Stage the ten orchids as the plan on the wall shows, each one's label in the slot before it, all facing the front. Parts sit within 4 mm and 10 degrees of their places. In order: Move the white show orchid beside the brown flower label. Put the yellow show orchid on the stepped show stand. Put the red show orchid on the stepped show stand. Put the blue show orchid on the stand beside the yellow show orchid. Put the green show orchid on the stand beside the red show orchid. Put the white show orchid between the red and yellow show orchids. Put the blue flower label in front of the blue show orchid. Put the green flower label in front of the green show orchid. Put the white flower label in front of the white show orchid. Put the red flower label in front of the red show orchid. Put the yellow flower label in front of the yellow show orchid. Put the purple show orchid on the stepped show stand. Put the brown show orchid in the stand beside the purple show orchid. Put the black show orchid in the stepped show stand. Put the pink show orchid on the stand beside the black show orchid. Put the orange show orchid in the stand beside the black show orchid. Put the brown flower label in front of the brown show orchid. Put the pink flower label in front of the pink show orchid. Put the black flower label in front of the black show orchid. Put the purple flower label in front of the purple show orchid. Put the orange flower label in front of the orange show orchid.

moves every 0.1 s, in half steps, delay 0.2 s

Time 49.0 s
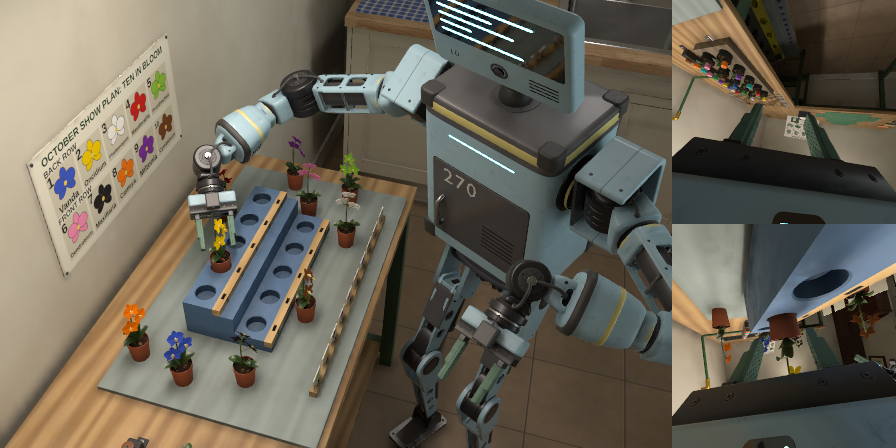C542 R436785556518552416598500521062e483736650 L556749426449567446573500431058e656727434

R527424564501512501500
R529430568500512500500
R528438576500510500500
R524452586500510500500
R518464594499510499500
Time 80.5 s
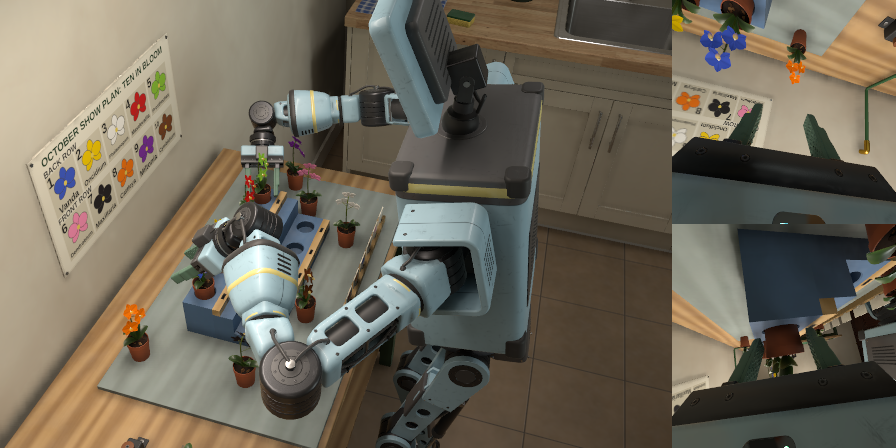C542 R457794606505559420600500506059e531751649 L428750496428567516479500402058e486727414

R498474534
R499458554500500500506
R502448565
R516440559500504500500
R541434544503508500500e558472558
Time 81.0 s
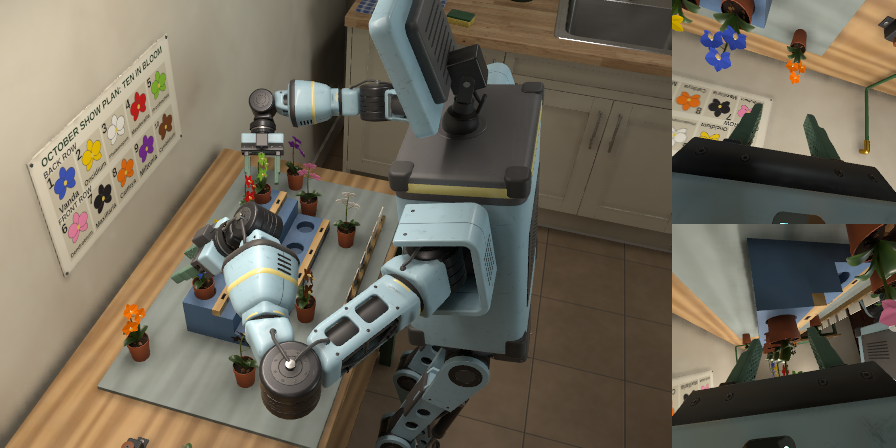C542 R457784618504559420600500506065e530746651 L428750496427567516479500402058e486727414

R564434522504510501500e588474570
R579440501504512501500e601478565
R589448485503512500500e605478555
R595458475501510499500e603476545
R598472469501506499500e601474535
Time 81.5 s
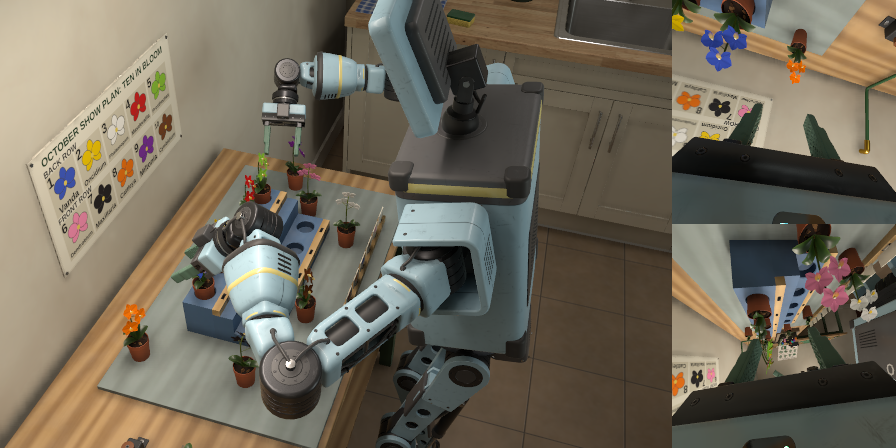C542 R477769620496563422600500495065e553739668 L428750496427567516479500402058e486727414

R601488469500504500500
R598516472
R590548478500498500500
R576574481
R563588483500500500500
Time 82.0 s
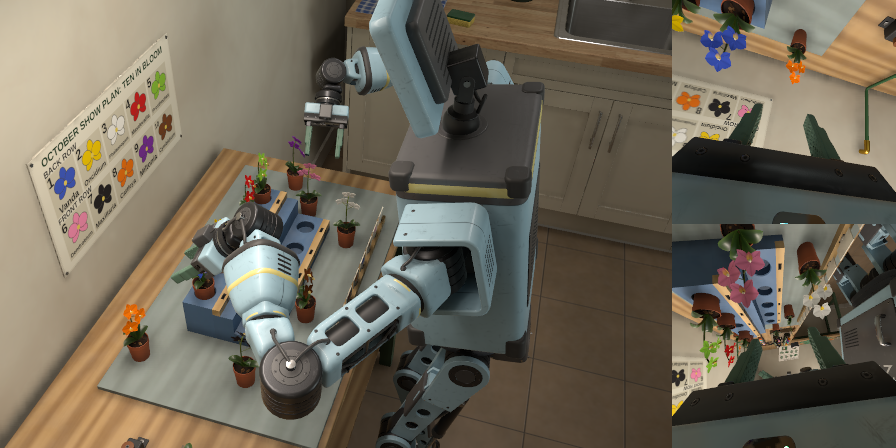C542 R501771613494563423600501493065e579733674 L428750496428567516479500402058e486727414

R552596480501502499500
R542600473503504500500
R529594469503504500500
R515576470501504499500
R504550476e487518496
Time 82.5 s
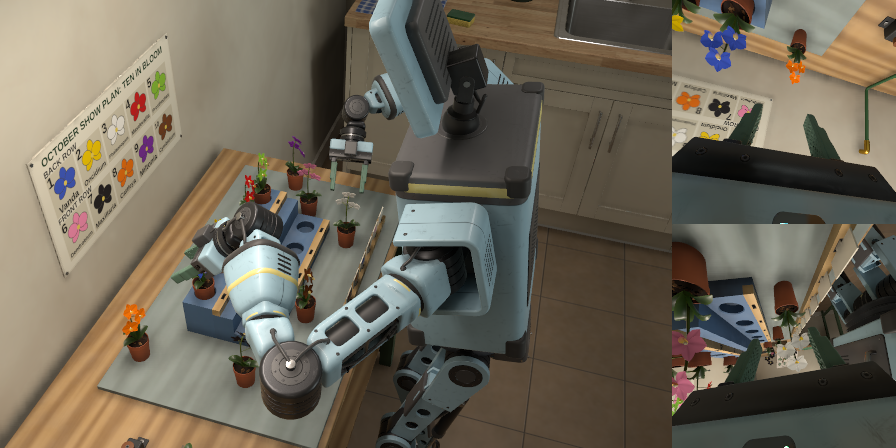C542 R514796606492564423600500490065e587736674 L428750496427567516479500402058e486727414

R500524489
hold
hold
hold
R495518479501494501500
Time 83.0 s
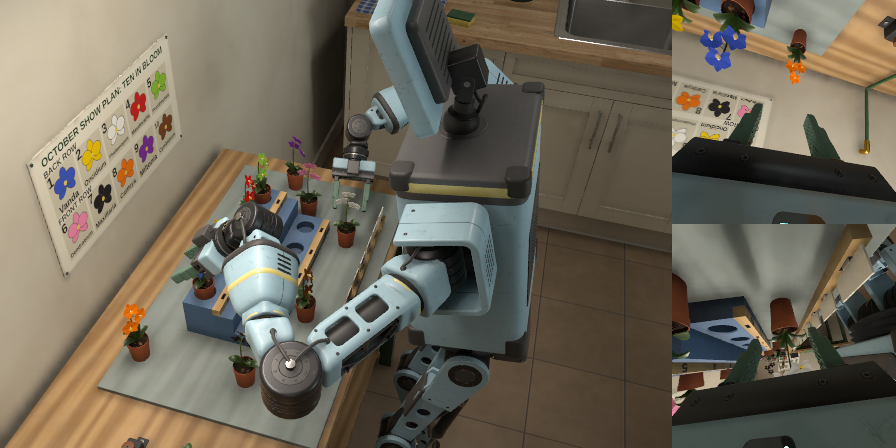C542 R514803603492564423599500489065e585738673 L428750496428567516479500402058e486727414

R493536458500488500500
R494544448
R496540452
R497530462
R498520476
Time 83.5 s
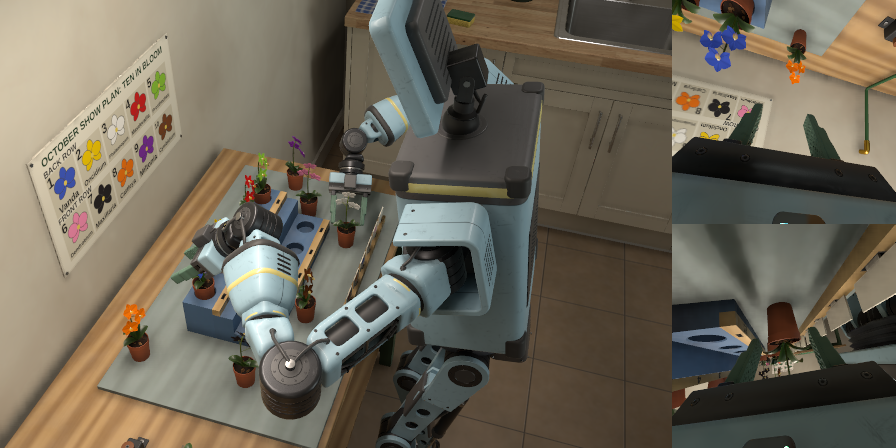C542 R513811592496564423600500495065e579747670 L428750496428567516479500402058e486727414

R500510489
hold
R500500500
R499500501501500501480
hold
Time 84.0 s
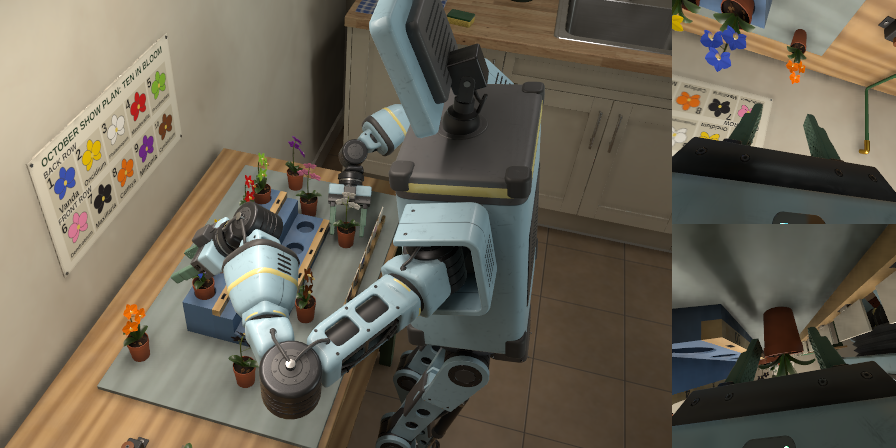C542 R513813590496564423600500495065e577750669 L428750496427567516479500402058e486727414

hold
hold
hold
hold
R497470500500506500497
R493440499500512500500
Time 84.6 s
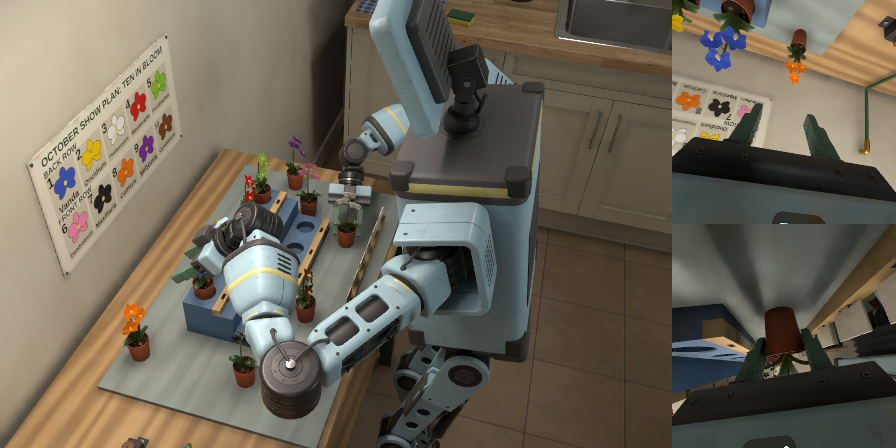C542 R513813590495564424600501495048e577749669 L428750496428567516479500402058e486727414

R479416499500522500500
R466404498501530499500
R455400496501534499500
R446404493500534500500
R439410489500536500500
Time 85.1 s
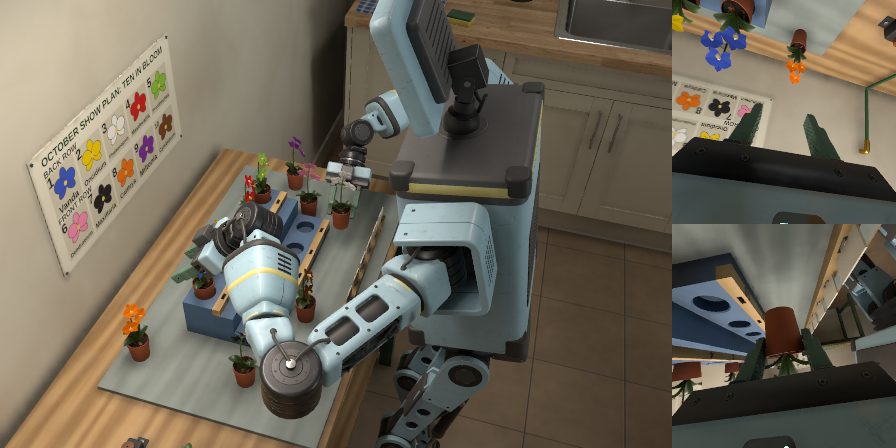C542 R505789590477566428595500470048e580740673 L428750496427567516479500402058e486727414

R433412486501536499500e458486501
R430416481500536497500
R429422477499536499500
R431432471499538499500
R433438467497538500500
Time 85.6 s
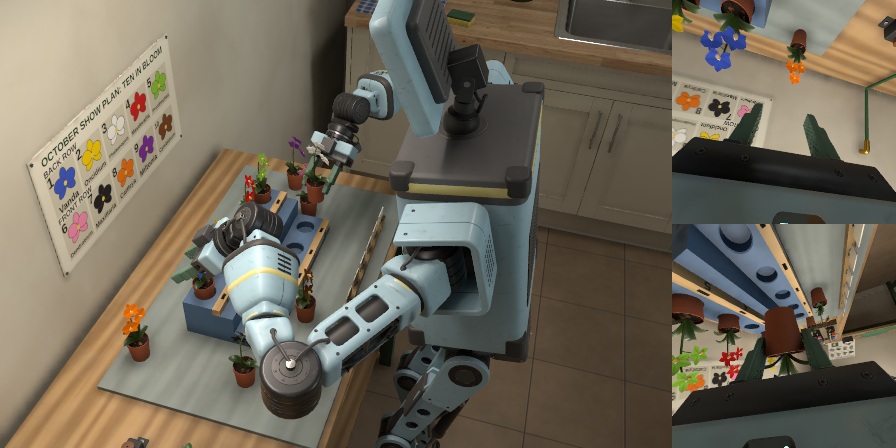C542 R486767585455567441580500440048e567738672 L428750496428567516479500402058e486727414

R435448461499538501500
R437458459499538501500
R441466458496538502500
R445474459496538502500
R448484462497538503500
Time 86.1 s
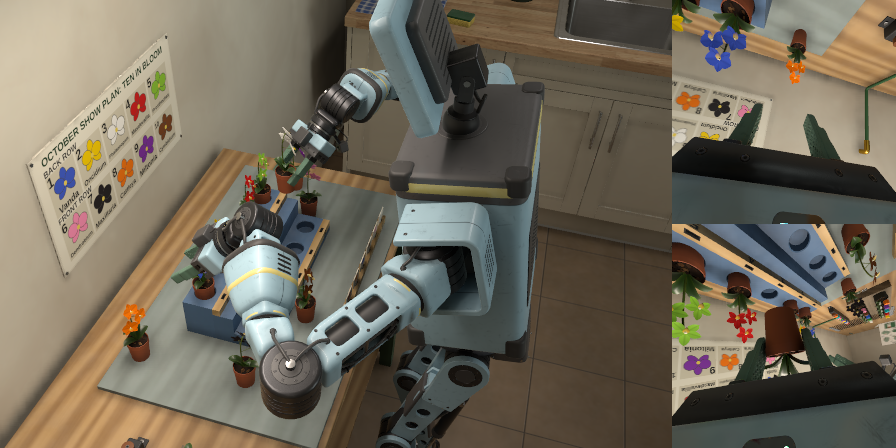C542 R470756575438566457557500418048e543741662 L428750496427567516479500402058e486727414

R451492467499538501500
R454498473499538501500
R455502477500536503500
R458508483500536503500e449502443
R460514490500538500500
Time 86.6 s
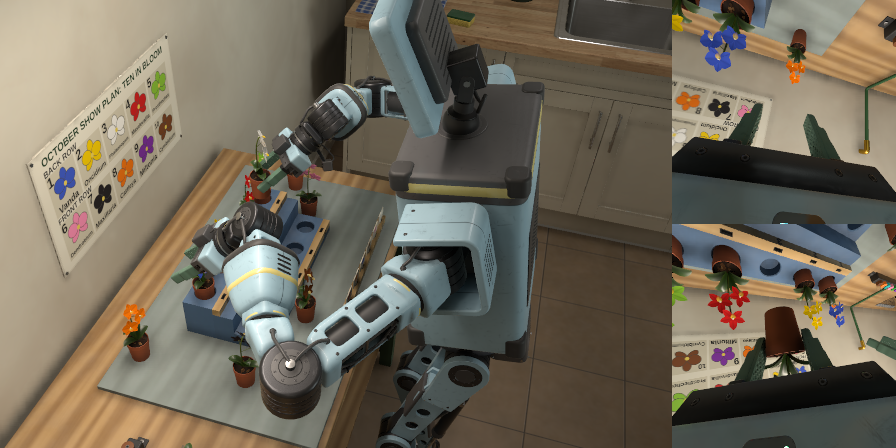C542 R456754567425564484522500402048e524744646 L428750496428567516479500402058e486727414

R462524494500538500500
R465534497500536500500
R467554500500536500500
R470572502500534500500
R476588502500528500500e497538462
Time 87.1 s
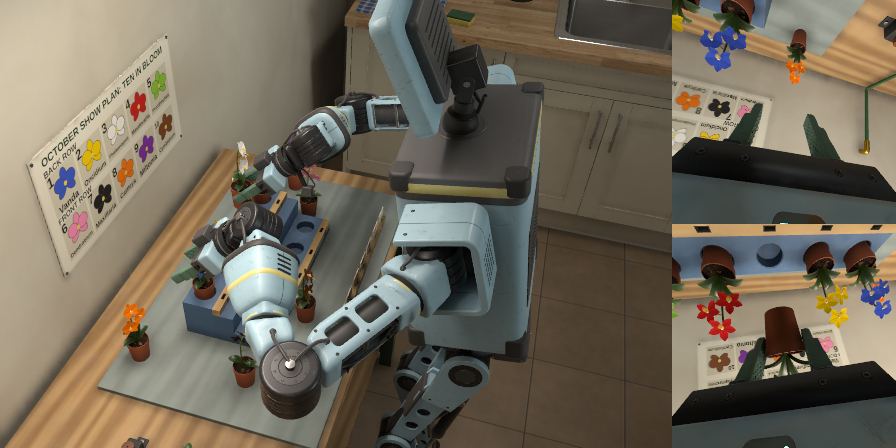C542 R447762565424564508490500401048e514748631 L428750496427567516479500402058e486727414

R483596503500522500500e505538472
R492586503500514500500e509536481
R499564501500506500500e510528490
R500534500500502500500
hold
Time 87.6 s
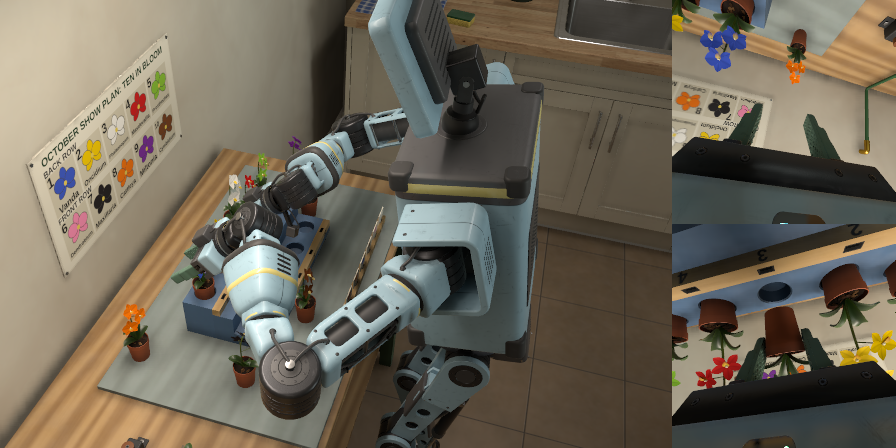C542 R442785566427564522472500404048e515758624 L428750496428567516479500402058e486727414

hold
hold
R499512501
R499524501
R500528503
R500526503
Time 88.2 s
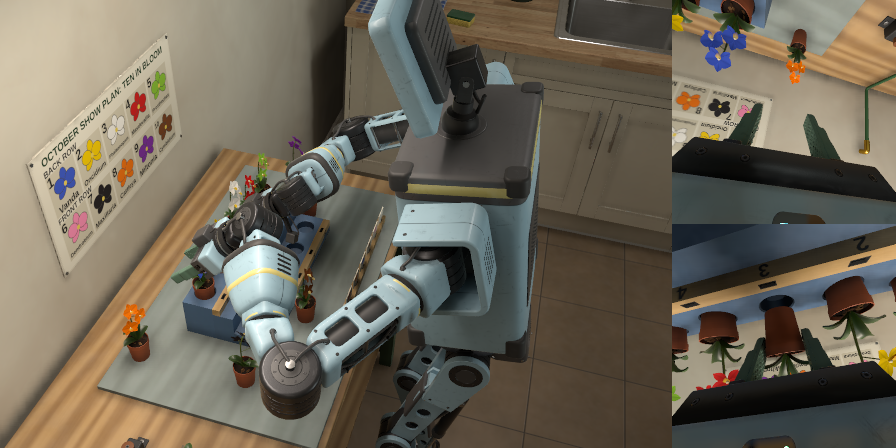C542 R442787566426564522472500404048e516759623 L428750496427567516479500402058e486727414

R500526500
R500524500
R500516500
hold
hold
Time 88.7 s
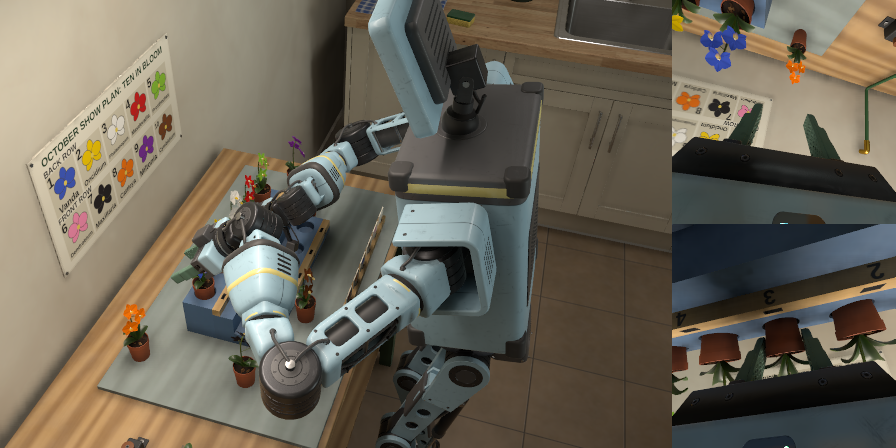C542 R442794566427564522472500404048e518762623 L428750496428567516479500402058e486727414

R501500499500500500511
hold
R500500500
hold
R503498500
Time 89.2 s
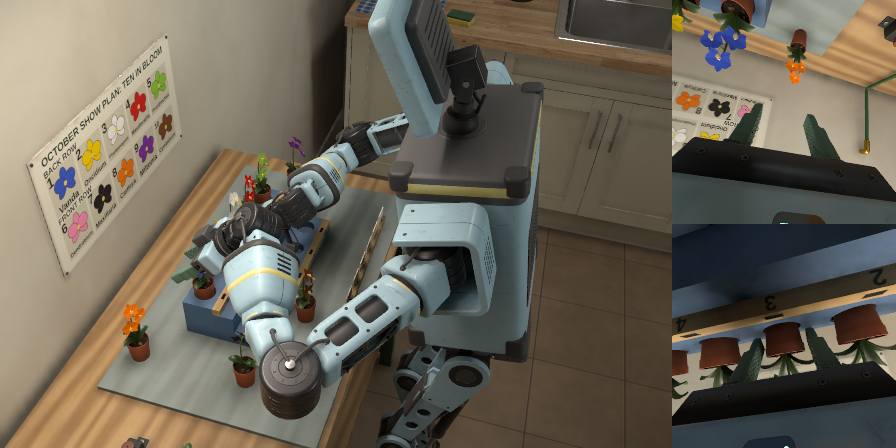C542 R442794566426564522472500404059e518762623 L428750496427567516479500402058e486727414

R518482495
R536466488e497490506
R546458486
R548454493500500500494
R542448517
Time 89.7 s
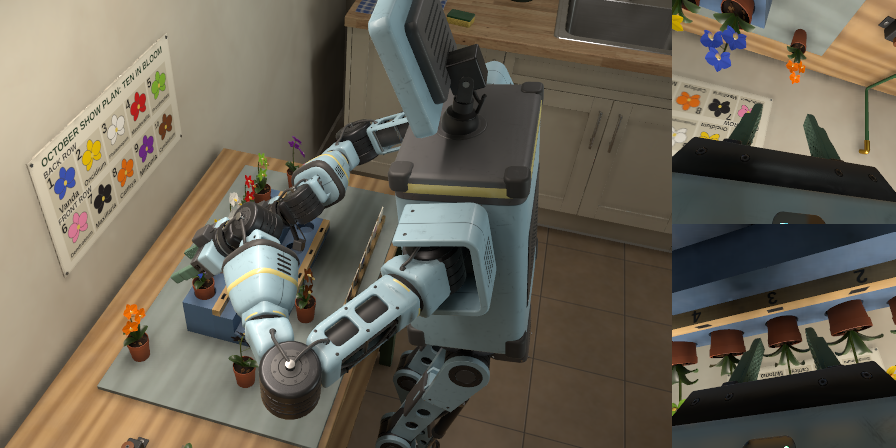C542 R449788564426564521472500404059e518761624 L428750496427567516479500402058e486727414

R534440543
R530436561e516470559
R526436571500498500500e522464567
R523436577e529464568
R522438579e536464567
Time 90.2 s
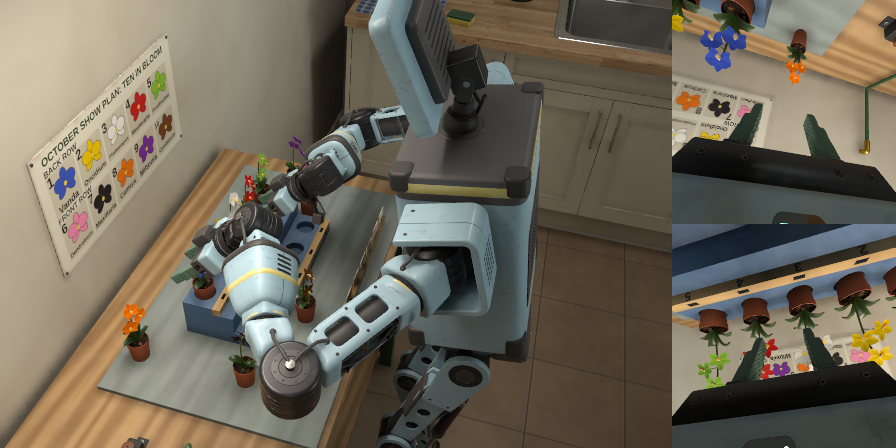C542 R459771578426564521473500404053e522755636 L428750496428567516479500402058e486727414

R518438580501500501500e542462567
R517444584e549462568
R514454590501500501500
R510460595
R510474597499504499500
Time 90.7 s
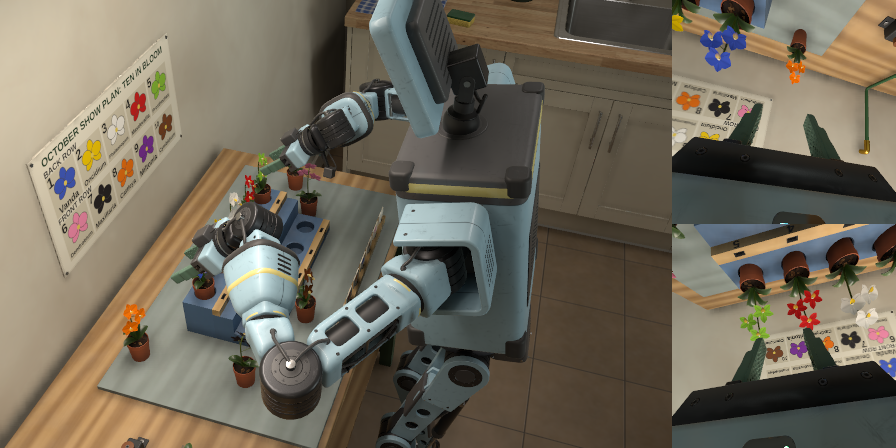C542 R463757599425563521474500404053e534745655 L428750496428567516479500402058e486727414

R511486602498510496500
R514488601498510496500e572468546
R516484597498510496500
R515480580498508496500
R513480556
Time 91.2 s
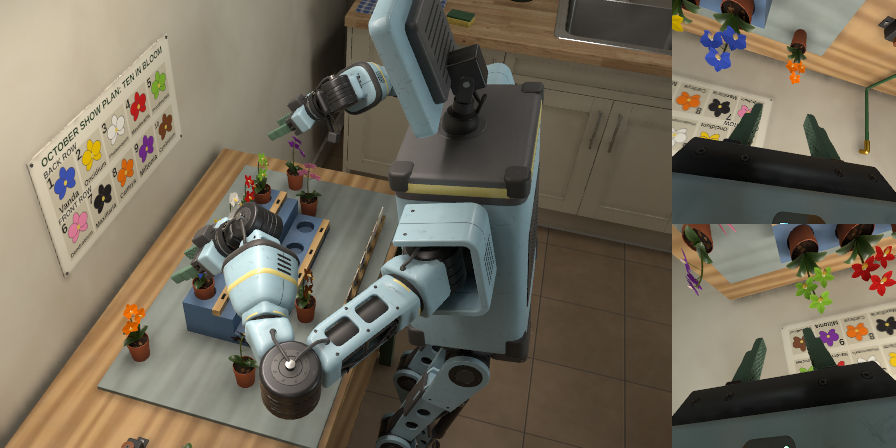C542 R466752626429566525467500406053e553737668 L428750496428567516479500402058e486727414

R508488529
hold
hold
hold
R500500500 B499500500
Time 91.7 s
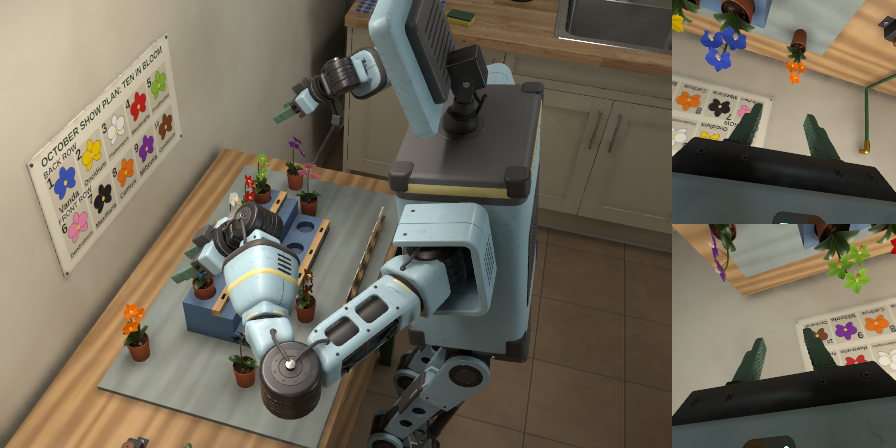C542 R468749633430567526466500406053e559735671 L428750496428567516479500402058e486727414

B495503500
B488509500
B480516500
B472522499
B465526499
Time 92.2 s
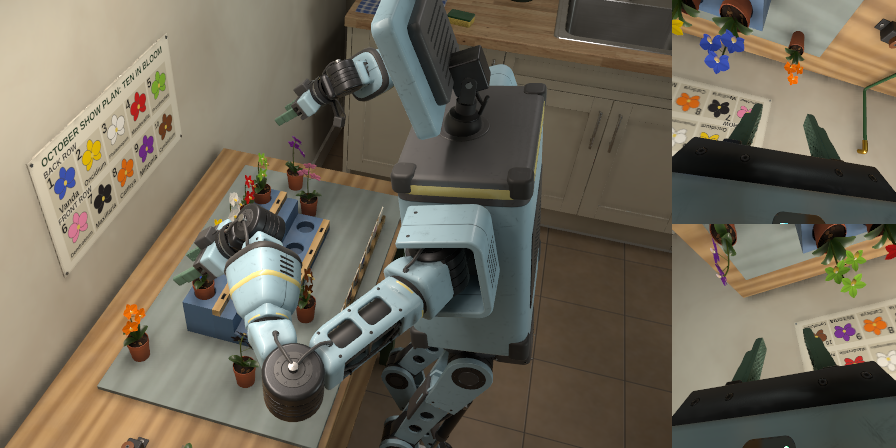C542 R473750627430567526466500406053e563735666 L432750491428567516479500402058e490727410

B460530499
B456533500
B454534499
B453535499
B454534499
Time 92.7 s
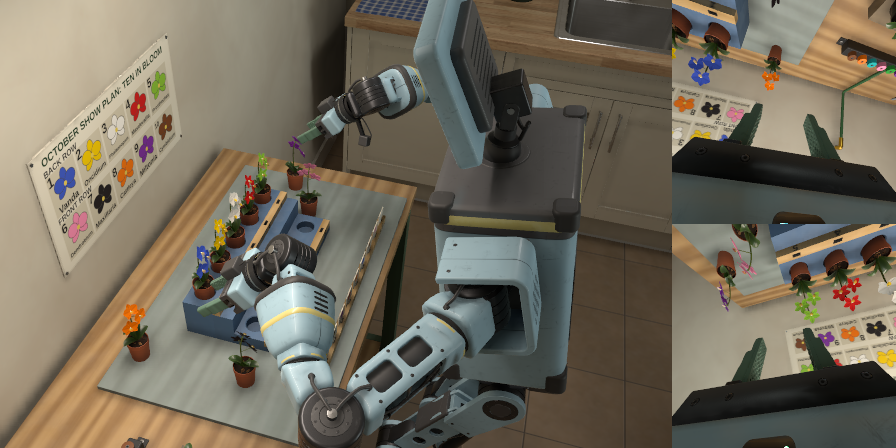C542 R489749607430567526465500406053e580735644 L447750470428567516478500402058e506727388

B457532500
B461529500
B467525499
B474520499
B482514500
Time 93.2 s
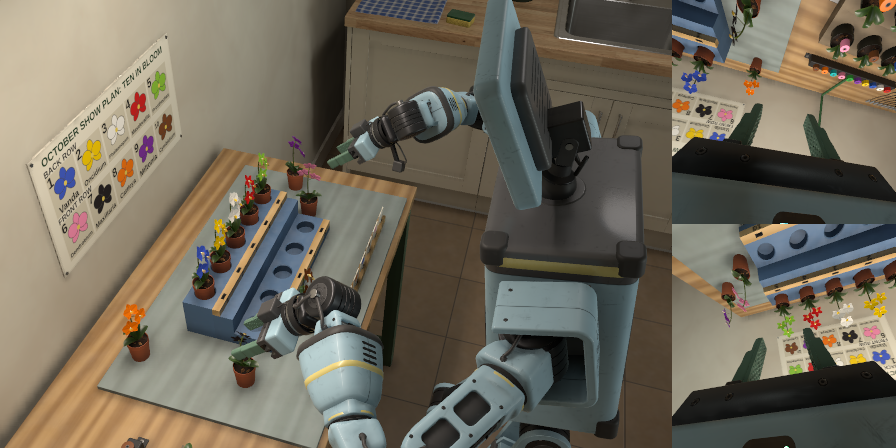C542 R506749584430567526465500406053e597735622 L465750447427567516478500402058e523727366

B490507500
hold
hold
hold
hold
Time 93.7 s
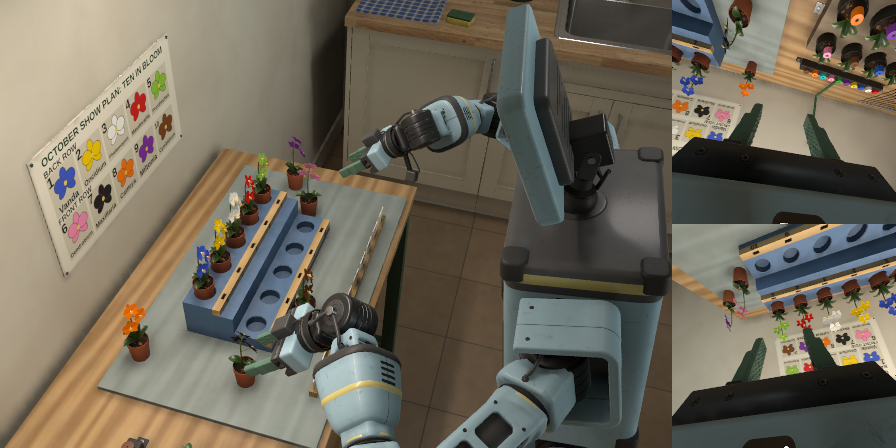C542 R510749580430567526465500406053e601735617 L468750443428567516478500402058e526727361

hold
hold
hold
hold
hold
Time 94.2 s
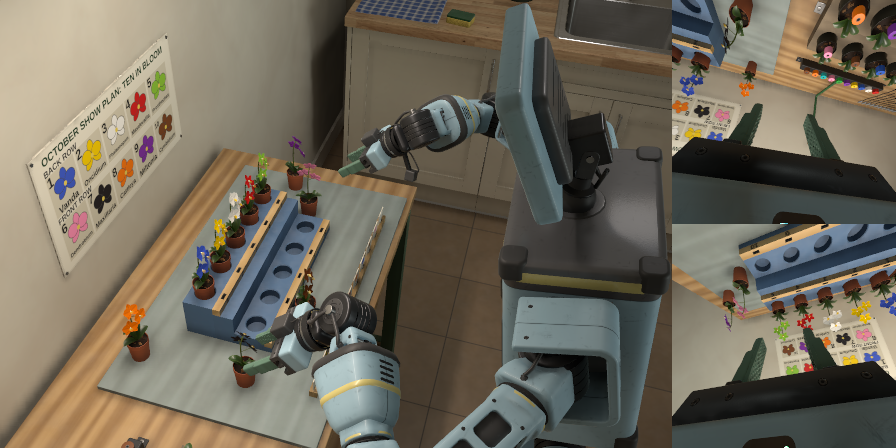C542 R510749580430567526465500406053e601735617 L468750443428567516478500402058e526727361

hold
R507528493500498497500
R514560488498498496500
R519584482497496492500
R522596477495494490500
R523602472497492489500
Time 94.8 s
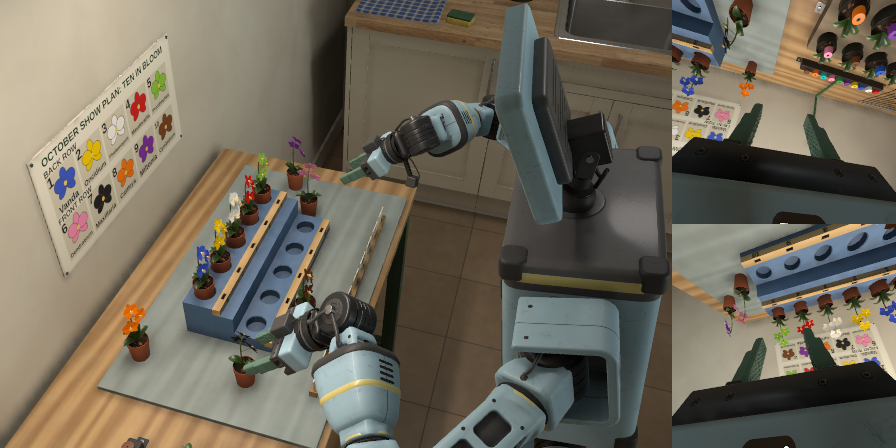C542 R512760577432570524467500406053e604738617 L468750443428567516478500402058e526727361

R526600470497492489500
R532598467497492492500e517526494
R539596468498494493500
R544592473498498496500
R546588475
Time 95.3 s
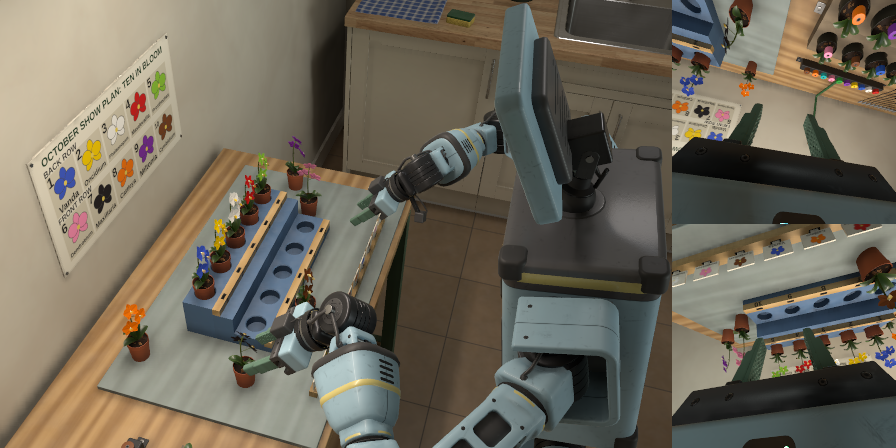C542 R520787569437576518473500404053e609747615 L468750443428567516478500402058e526727361

R539574482
R525556488500502500500
R513530495
R504510498
hold
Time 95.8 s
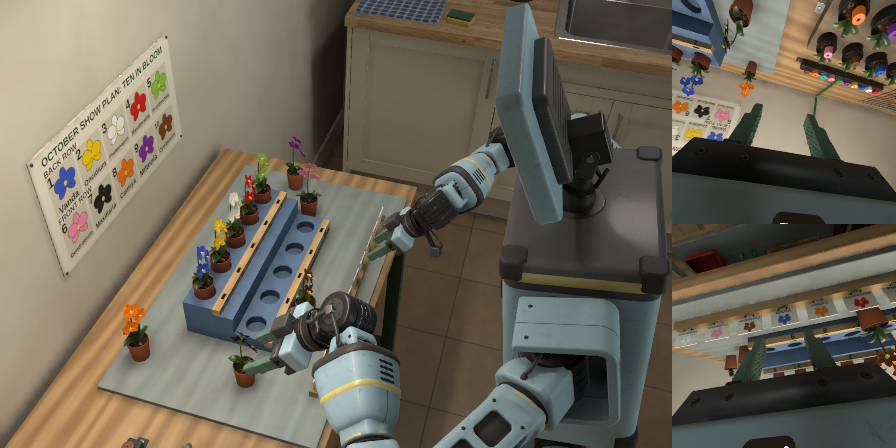C542 R529804565438576518472500404053e614754613 L468750443428567516478500402058e526727361

hold
hold
hold
R499500501
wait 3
R486516500
R472534501
R469540504
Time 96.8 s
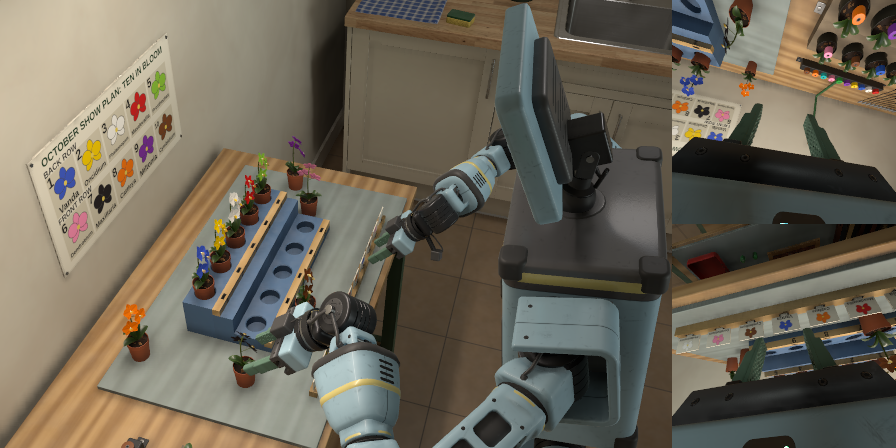C542 R529804565438576518472500404053e613755612 L468750443428567516478500402058e526727361

R473532508e483510492
R480524506
R486516503
R494508503
R499502501
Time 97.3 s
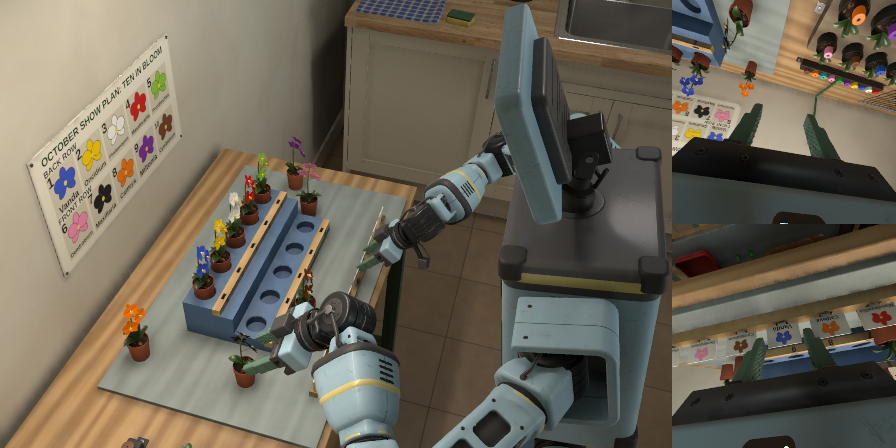C542 R522813566438576518472500404053e609758610 L468750443428567516478500402058e526727361

hold
R500500500501500499491
hold
R500500500500500500500
hold
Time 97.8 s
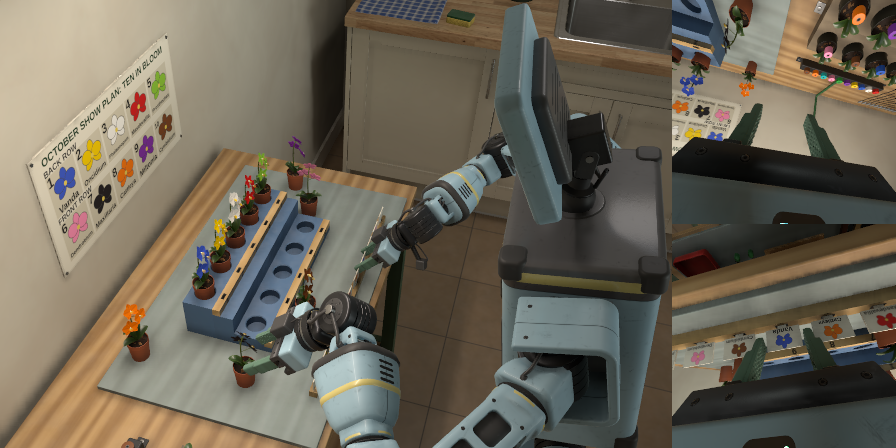C542 R521814566438576518472500404046e609758610 L468750443428567516478500402058e526727361

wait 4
R501502499
hold
hold
R501472499
R496444496
R474428487500500500497
R451430473499500499500
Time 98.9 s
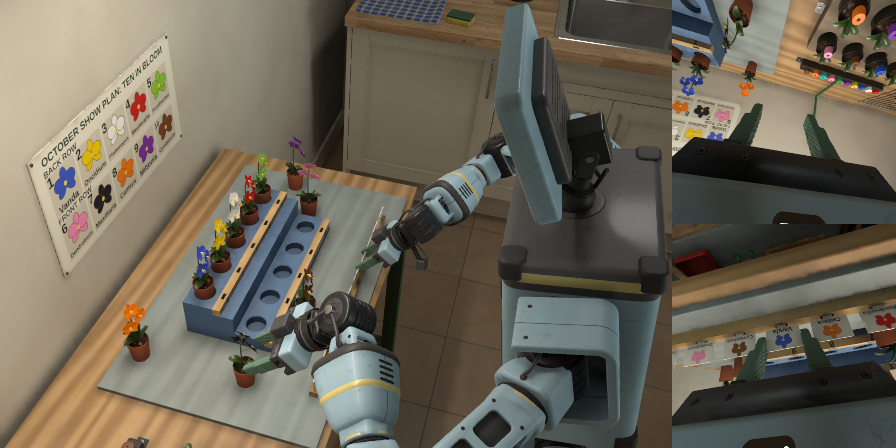C542 R521808566438576518472500404046e609757611 L468750443428567516478500402058e526727361

R431434462e420498477
R420438457e409496469
R417440454499500499500
R414444454
R412448453
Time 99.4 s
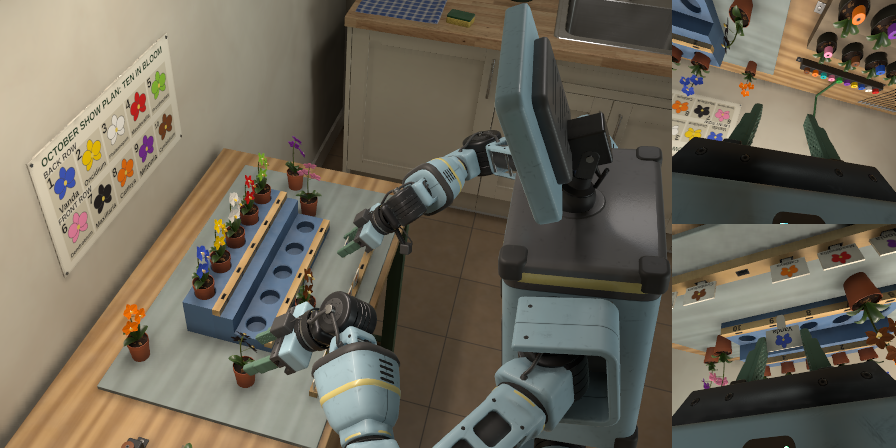C542 R503790556439577518472500404045e588756604 L468750443428567516478500402058e526727361

R410452453
R408458452
R405468452
R405480449
R405490446e431474424
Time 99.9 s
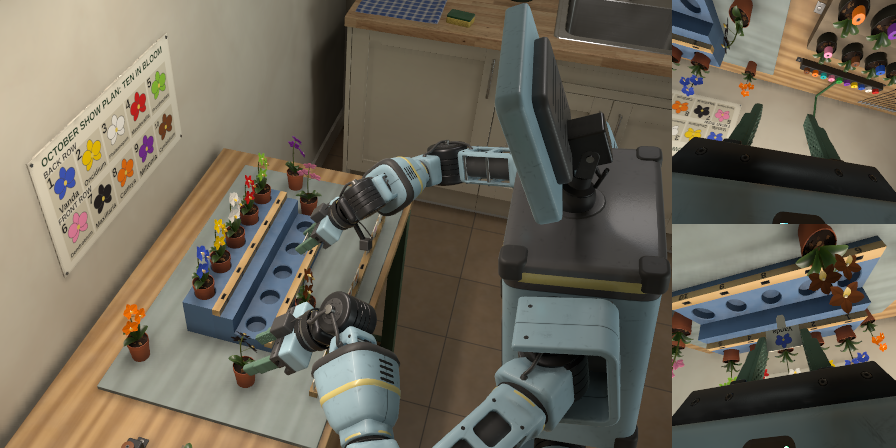C542 R481779544439577518472500404045e565752587 L468750443428567516478500402058e526727361

R406504445
R408514443
R413524443
R418528444
R434534454
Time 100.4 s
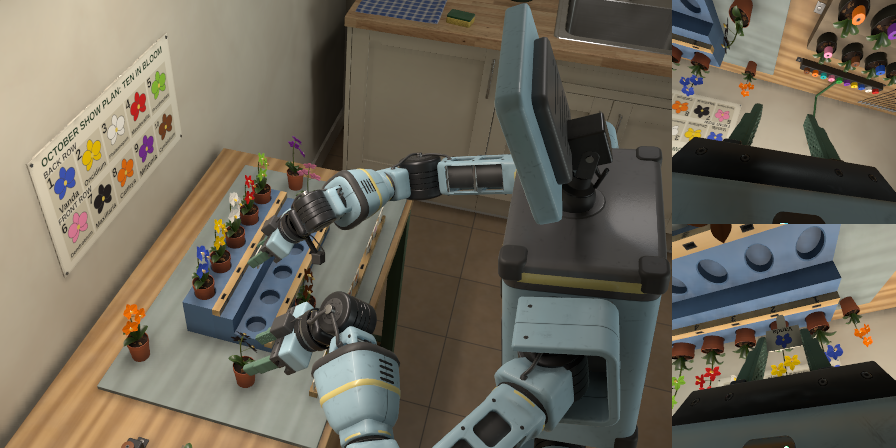C542 R453779528439577518472500404045e548746563 L468750443428567516478500402058e526727361

R449534463
R471524481500500503500
R489510495
hold
hold
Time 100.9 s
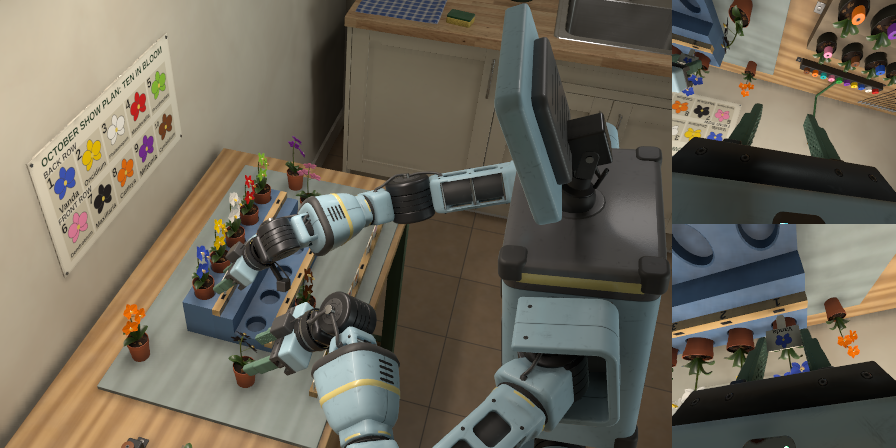C542 R441785519438577518472500404045e544743545 L468750443428567516478500402058e526727361

hold
hold
R497508503
R495518506
R496524504
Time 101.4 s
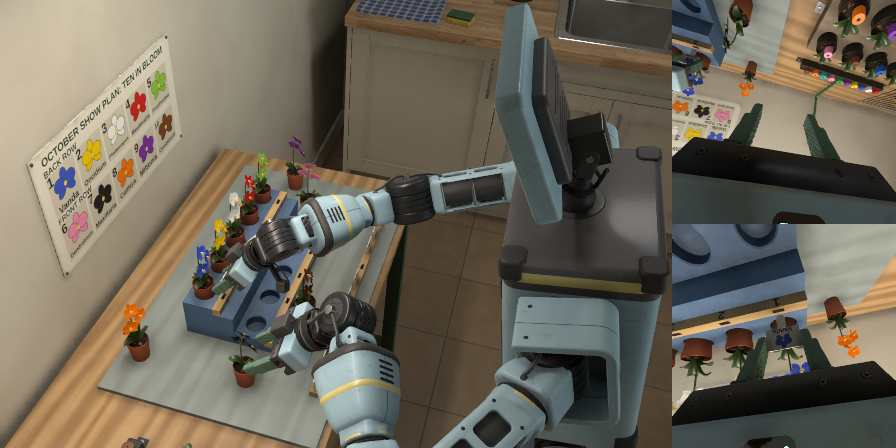C542 R441786520438576518472500404045e544743545 L468750443428567516478500402058e526727361

R497522500
R500524500
R500522500
R500514500
hold
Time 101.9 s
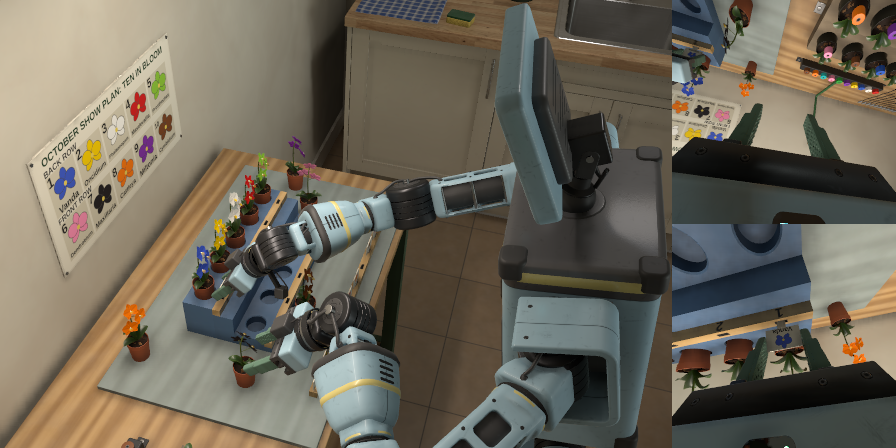C542 R440792520438577518472500404046e544745543 L468750443428567516478500402058e526727361

hold
hold
R500502500500500500507
hold
hold
hold
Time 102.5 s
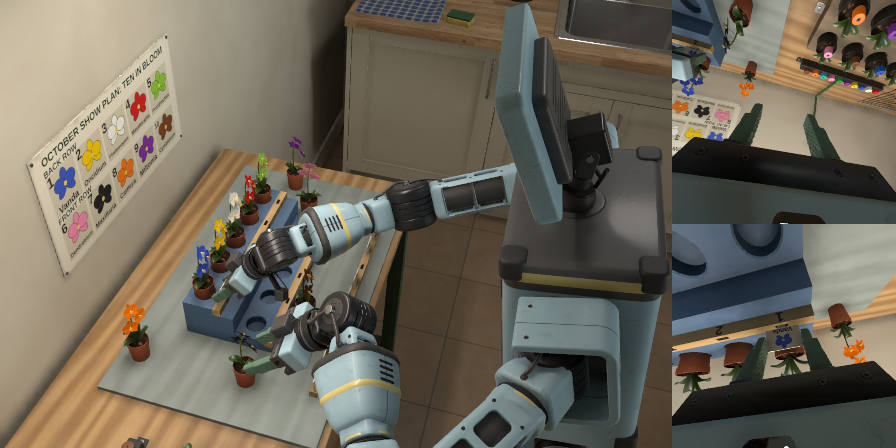C542 R440793520438576518472500404052e544746543 L468750443428567516478500402058e526727361

R508486497
R524466492
R545460482500502497500e506504547
R566470468498502493500e510508542
R579484454498500493500e512518531
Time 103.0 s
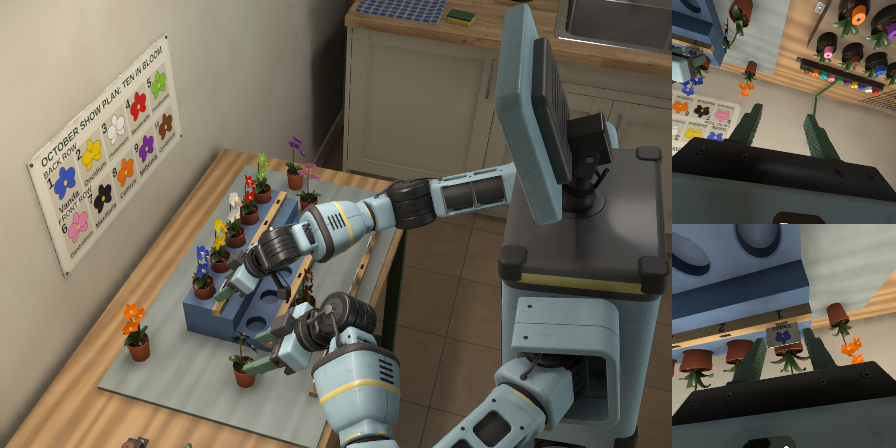C542 R445787518439577518472500404052e545746549 L468750443428567516478500402058e526727361

R586494444498502493500e515524519
R590506439498502493500e514528508
R590508437498502493500e513528498
R589510435e511526488
R587516431498500496500
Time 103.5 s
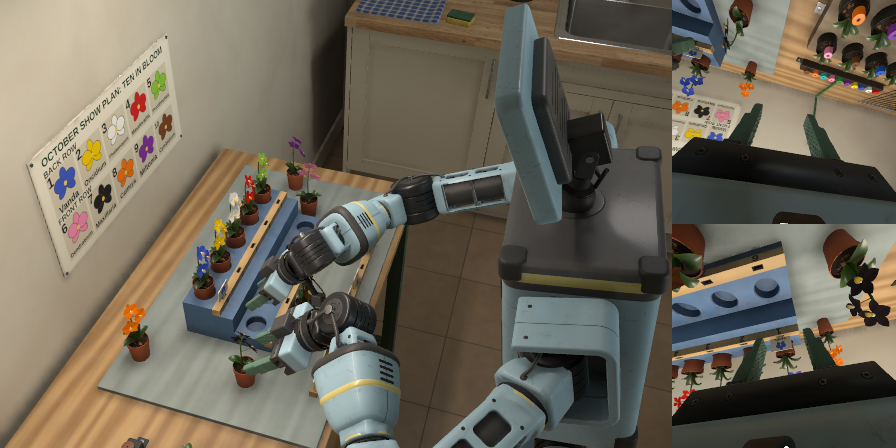C542 R469786504443580518471500404052e549752554 L468750443428567516478500402058e526727361

R581520428498500493500
R578526426498500493500
R573538426498500493500
R570548429498498493500e513530457
R558554442497498492500e513526466
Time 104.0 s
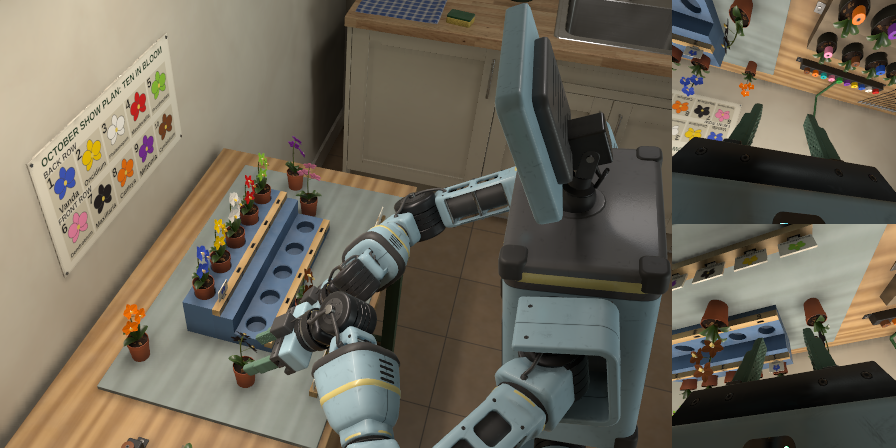C542 R489791487446583516471500404052e552761545 L468750443428567516478500402058e526727361

R540554461497498492500
R522540477498498493500
R508518491
R500504497499500499500
hold
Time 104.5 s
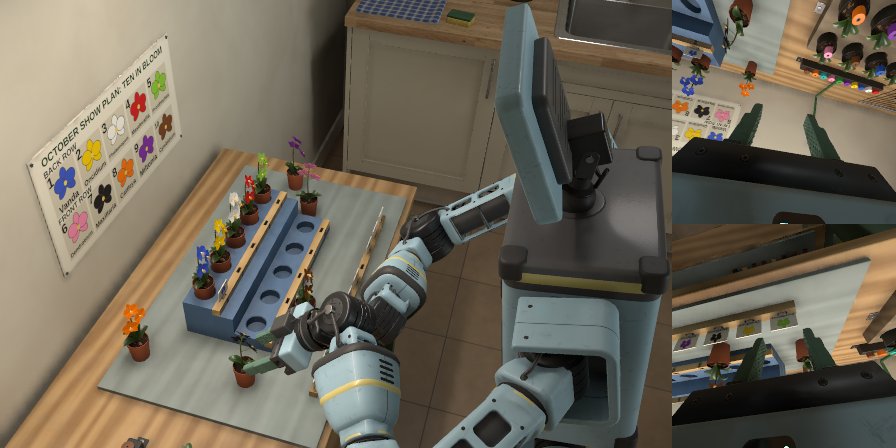C542 R501803476452586514472500404052e555766539 L468750443428567516478500402058e526727361

R500500500
R496510502
R487528507
R482538510
R479538508
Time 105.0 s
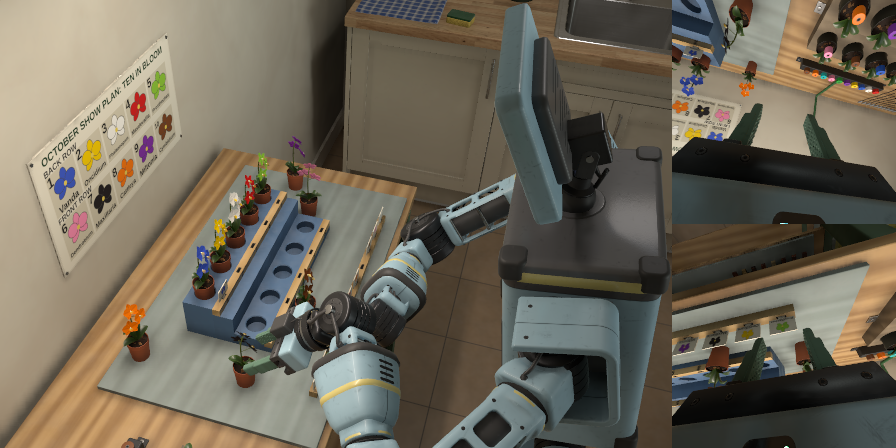C542 R499806476452587514472500404052e556767539 L468750443428567516478500402058e526727361

R483532506
R489522503
R492512503
R497506500
R500502500
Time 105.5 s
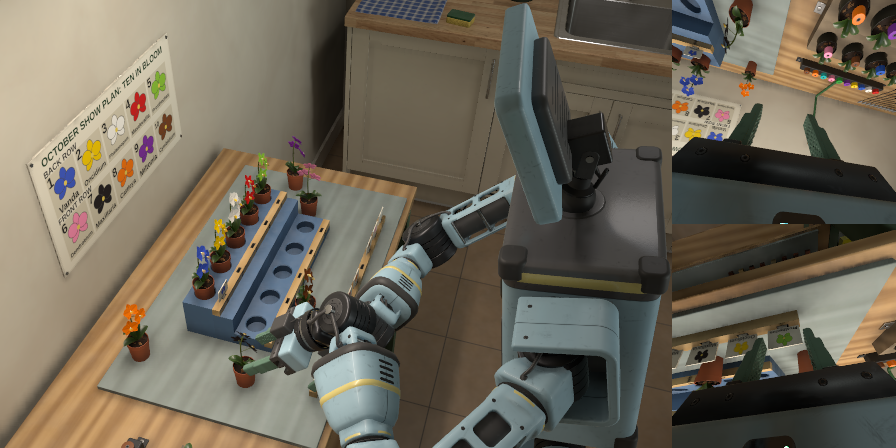C542 R495813478452587514472500404052e557768539 L468750443428567516478500402058e526727361

hold
R500498500500500500491
hold
hold
hold
